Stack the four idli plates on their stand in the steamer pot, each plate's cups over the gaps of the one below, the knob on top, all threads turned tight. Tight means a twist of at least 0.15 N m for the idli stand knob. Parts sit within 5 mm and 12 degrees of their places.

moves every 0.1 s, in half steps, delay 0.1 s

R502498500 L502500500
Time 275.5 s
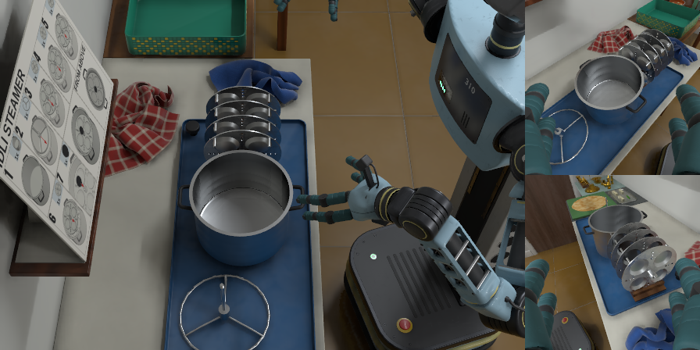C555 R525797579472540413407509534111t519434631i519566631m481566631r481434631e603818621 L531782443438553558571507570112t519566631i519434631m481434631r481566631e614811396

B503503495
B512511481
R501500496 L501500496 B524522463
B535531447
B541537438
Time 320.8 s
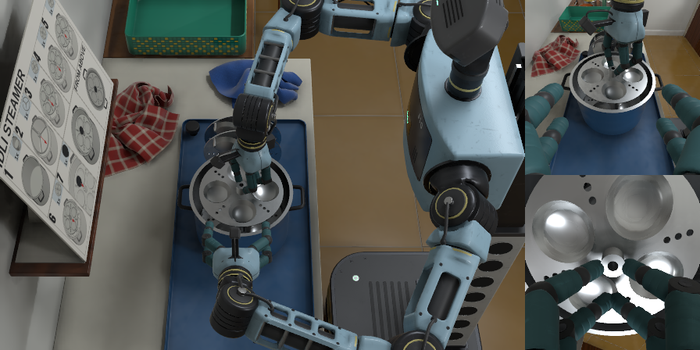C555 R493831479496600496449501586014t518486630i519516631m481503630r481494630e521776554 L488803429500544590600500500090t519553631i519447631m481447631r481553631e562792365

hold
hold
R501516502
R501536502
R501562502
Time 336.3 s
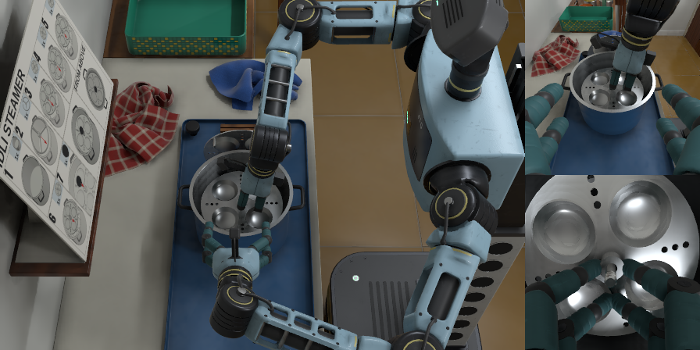C555 R493846476483598504517499598014t519484629i519514631m481504630r481495630e520780548 L488803429500544590600500500090t519553631i519447631m481447631r481553631e562792365

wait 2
Rt499520491i501466479m500470478r500530479
Rt500507497i500487495m500489494r500511494
Rt500499500i500501500m500501500r500499500
Rt501497500i500503500m500503500r500497500
Rt500496500i500505500m500505500r500495500
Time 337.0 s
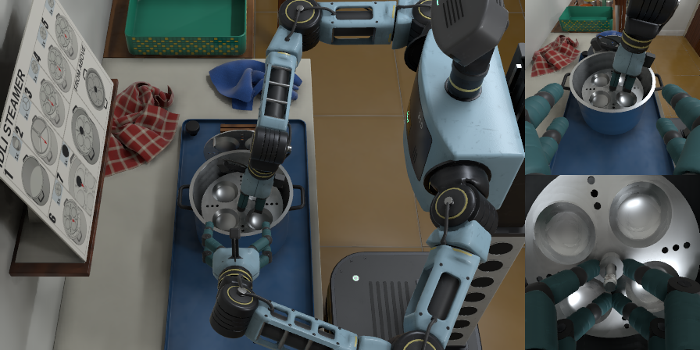C555 R493846476482598504517499598017t519482630i519516631m481506630r481493630e520780548 L488803429500544590600500500090t519553631i519447631m481447631r481553631e562792365

Rt500491501i500508500m500515501r500486501
Rt500491501m500515501r500486501
Rt500497501i500504500m500512501
R502496500t500499500i500505500m500510500r500491500
R502478500
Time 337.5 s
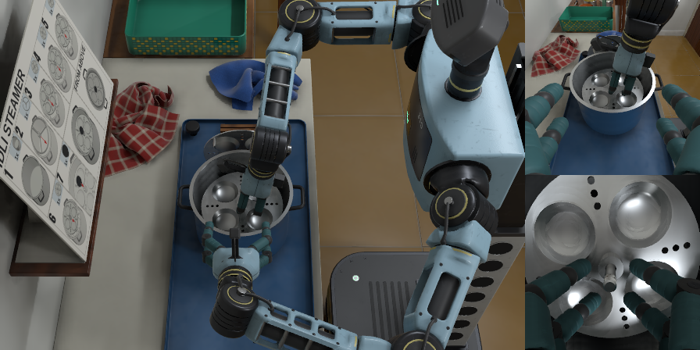C555 R493846476482598504517500598034t519474631i519524631m481521631r481478631e520780548 L488803429500544590600500500090t519553631i519447631m481447631r481553631e562792365

R502454500
R501422502i500501500r500498500
R503398503m500501500
R502382507498500500500r500499500
R503378513494500499500
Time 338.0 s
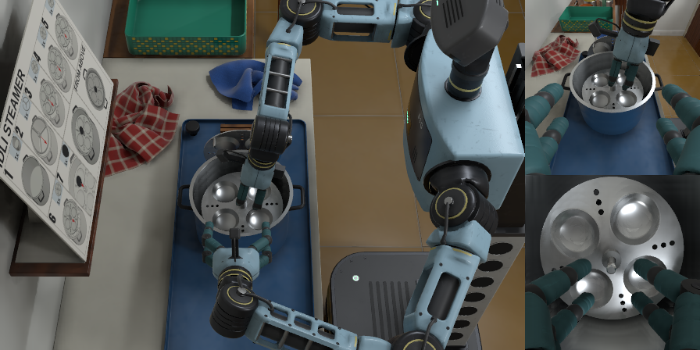C555 R493833476482598503517500598037t519473631i519527631m481527631r481474631e520773550 L488803429500544590600500500090t519553631i519447631m481447631r481553631e562792365

R501392535482500498500
R501412560469500499500
R500440581459500500500
R502462589455500499500
R502476591453500498500
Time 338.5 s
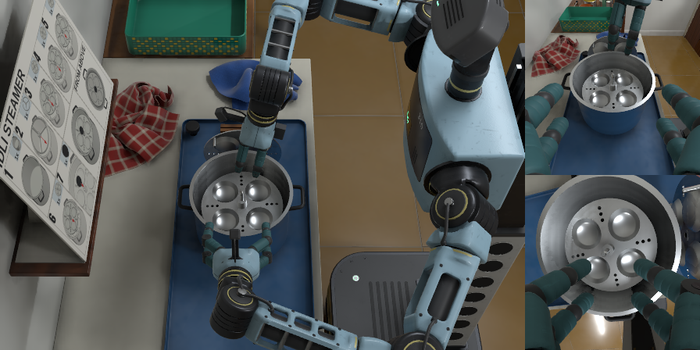C555 R493812487482597482517521596037t519473631i519527631m481527631r481473631e526770570 L488803429500544590600500500090t519553631i519447631m481447631r481553631e562792365

R502482589453500498500
R500484589451498498500
R502484591451498498500
R502484591451500498500
R502484591451500500500
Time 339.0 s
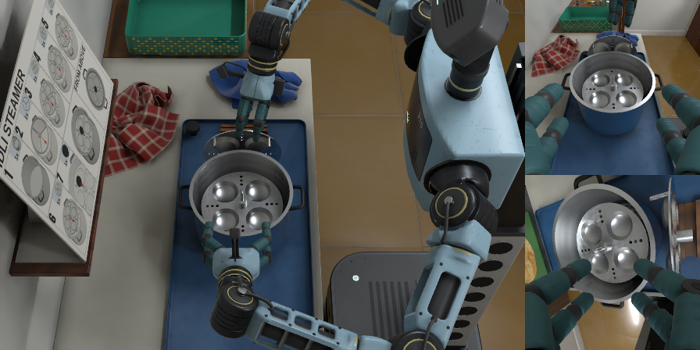C555 R493808505484584449517553583037t519473631i519527631m481527631r481473631e544779596 L488803429500544590600500500090t519553631i519447631m481447631r481553631e562792365

R501490587451500498500
R500496582451498498500
R499510576451498498500
R501526568452500500500
R500548558452500500500
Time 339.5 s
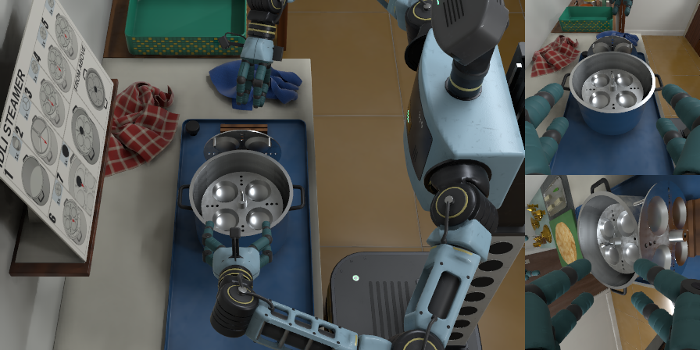C555 R493808521485561422517579559037t519473631i519527631m481527631r481473631e564783608 L488803429500544590600500500090t519553631i519447631m481447631r481553631e562792365

R501566546452500500500
R501582537451500500500
R500592531451500500500
R501602529452500500500e492546490
R500608523452500500500e482556483
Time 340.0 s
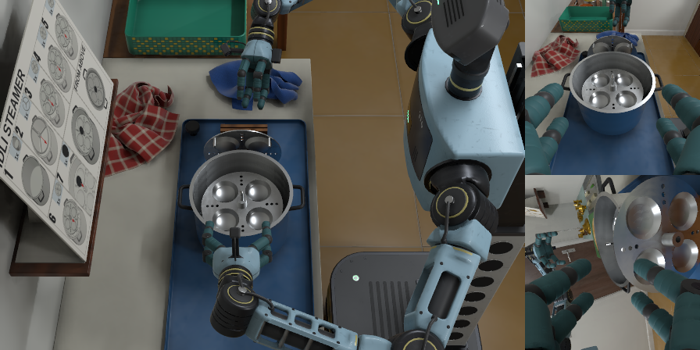C555 R493822529485533407517594531037t519473631i519527631m481527631r481473631e570789609 L488803429500544590600500500090t519553631i519447631m481447631r481553631e562792365

R503614511459500500500
R502616499467502500500
R502598490479502501500
R503572488489502501500
R504540491496500501500
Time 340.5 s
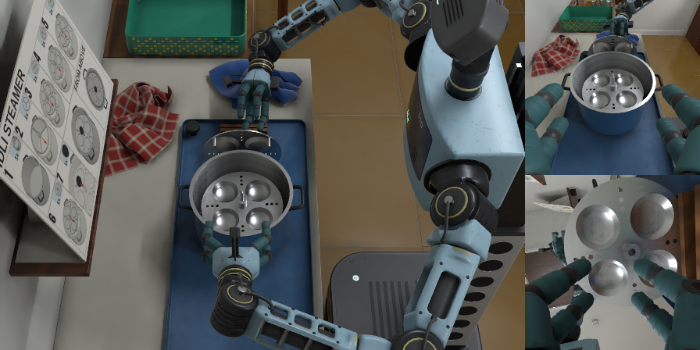C555 R493845530485508401517598506037t519473631i519527631m481527631r481473631e565803603 L488803429500544590600500500090t519553631i519447631m481447631r481553631e562793365

hold
hold
hold
hold
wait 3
R500498498
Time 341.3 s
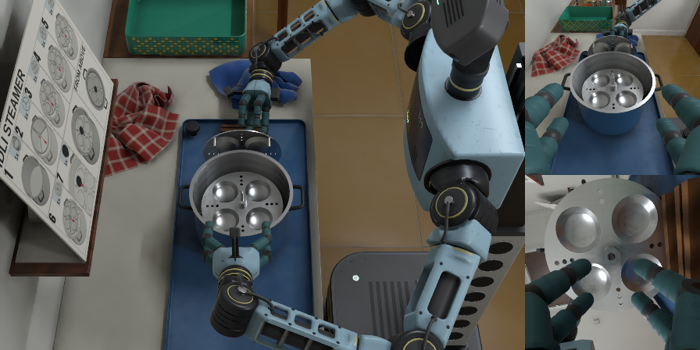C555 R493848529485507401517598505037t519473631i519527631m481527631r481473631e564804602 L488803429500544590600500500090t519553631i519447631m481447631r481553631e562793365

hold
hold
R502498500
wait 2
R502500484t499501500i500497499m500497499r500502499
R502500466t499506499i500489498m500490498r500510498
R502500453t500501500i500496499m500497499r500503499
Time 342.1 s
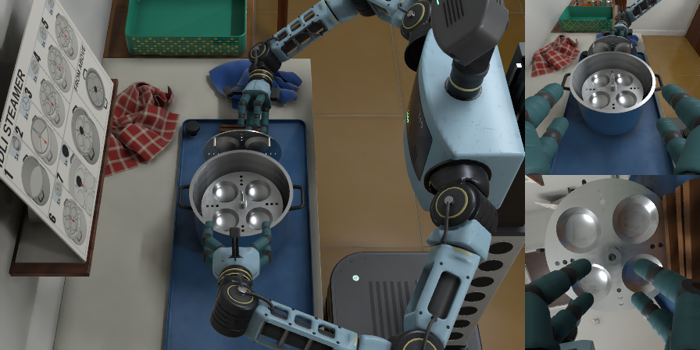C555 R493848528485507401517598504035t519474630i519526631m481526631r481474631e564805602 L488803429500544590600500500090t519553631i519447631m481447631r481553631e562793365

R502500453t500507499i500489498m500489498r500511498
R502500459t500501500i500497500m500497500r500502500
R502500466t500507499i500490498m500490498r500510498
Rt500497501i500506502m500506502r500495502
Ri500508502r500494502
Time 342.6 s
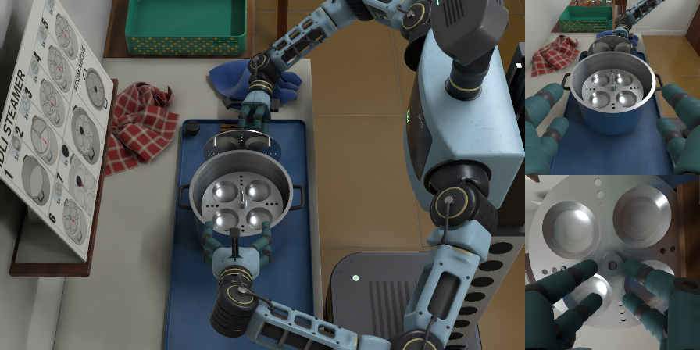C555 R493848519485507401517598505018t518481630i519516629m481515629r481484629e562807600 L488803429500544590600500500090t519553631i519447631m481447631r481553631e562793365

R503498497i500510502
Rt500504501i500497501m500496501r500503501
Rt500504500i500495500m500495500r500504500
Rt500505500m500494500r500505500
Rt500505500i500494500m500494500r500505500
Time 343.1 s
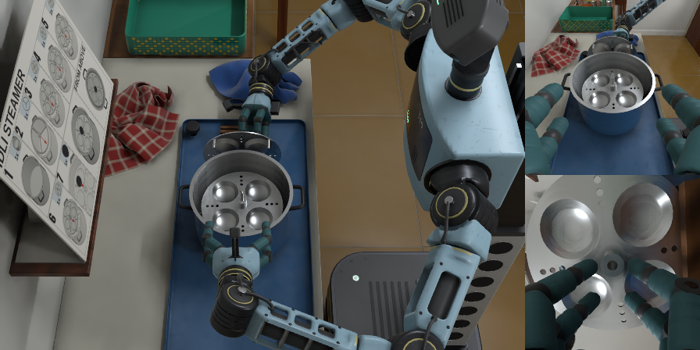C555 R493848518485507401517598505021t518481631i519519631m481517631r481482631e562807600 L488803429500544590600500500090t519553631i519447631m481447631r481553631e562793365

Rt500505500i500494500m500495500r500505500
Rt501500500i500499500m500494500r500505500
Rt500499500m500494500r500505500
Rm500494500r500505500
Rm500494500r500505500
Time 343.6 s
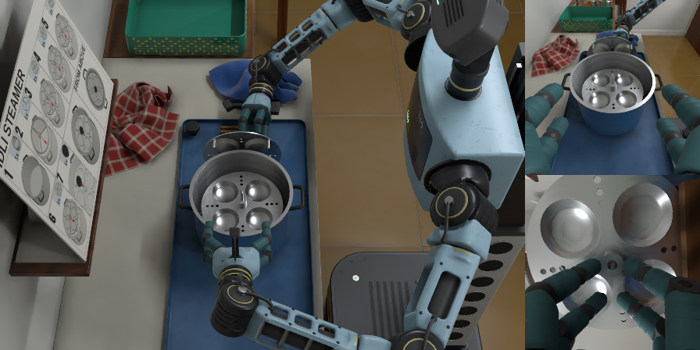C555 R493848518485507401517598505020t519482632i519518632m481509631r481489631e562807600 L488803429500544590600500500090t519553631i519447631m481447631r481553631e562793365

Rm500495500r500505500
Rr500505500
Rt500504499i500494498m500496498r500504498
Rt500510496i500485494m500487493r500511494
Rt500515494i500478490m500480488r500519489
Rt500515494i500476489m500479487r500521488
hold
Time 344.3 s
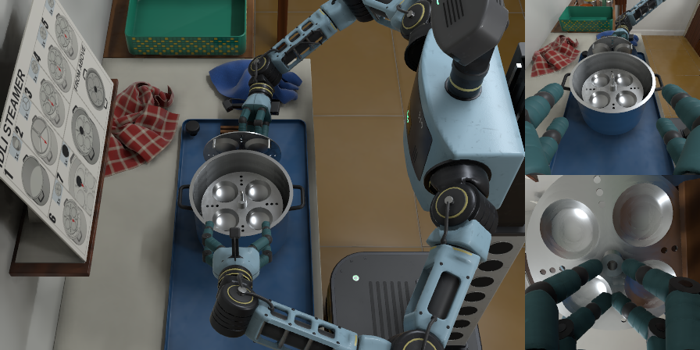C555 R493848518485507401517598505015t519484630i519515631m481504630r481494630e562807600 L488803429500544590600500500090t519553631i519447631m481447631r481553631e562793365

hold
R502480500
R502458500
R502436500506500501500i500480491m500480489r500519490
R501430502516498500500t500507497i500489494m500478487r500521488
R501424504529498501500t500497504i500504505m500500501r500502501
R500428506532498502500t500498504
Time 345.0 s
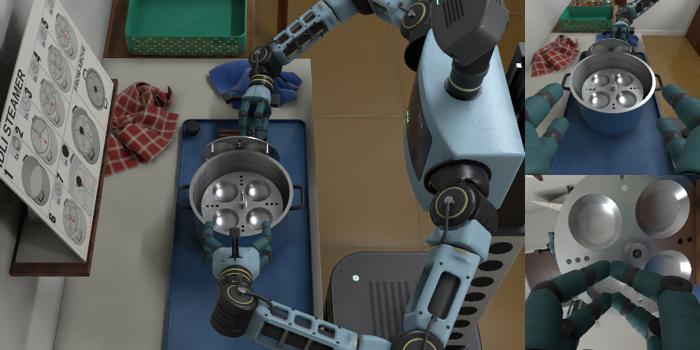C555 R493837518486515402517598513000t519492628i519505628m481504631r481493631e564799604 L488803429500544590600500500090t519553631i519447631m481447631r481553631e562793365

R500452506524498502500i500502503
Rt500504500i500498501
Rt500506500r500503499
Rt500506498i500492497m500489495r500511495
Rt500510494i500484491m500482490r500519490
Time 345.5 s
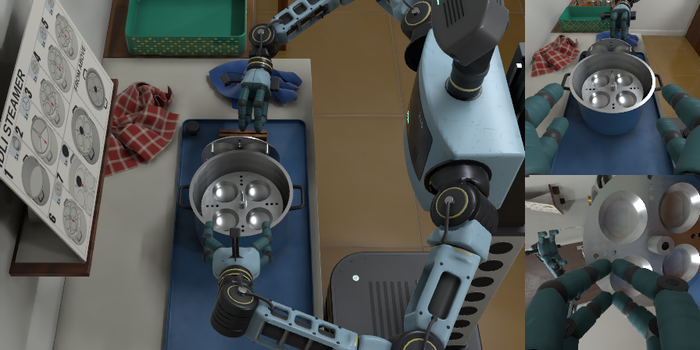C555 R492831519486525404516596523000t519494632i519506631m481506632r481493632e565794606 L488803429500544590600500500090t519553631i519447631m481447631r481553631e562793365

R503510505496502501500t500506495i500488493m500486492r500514492
R501530511490502500500t500494499i500503498m500502497r500499497
R500554516484504500500t500482501i500519501m500518500r500482500
R498574524478504499500t500480501i500523501m500522500r500478500
R498576524475504500500
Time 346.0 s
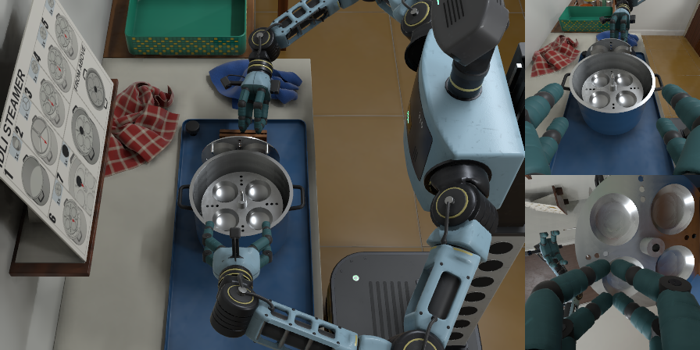C555 R492838522485518403517597515022t519479631i519518631m481518631r481482631e565799605 L488803429500544590600500500090t519553631i519447631m481447631r481553631e562793365

R501566521480504499500i500510500
R501544513485504500500r500496500
R502522507i500501500m500501500r500499500
hold
hold
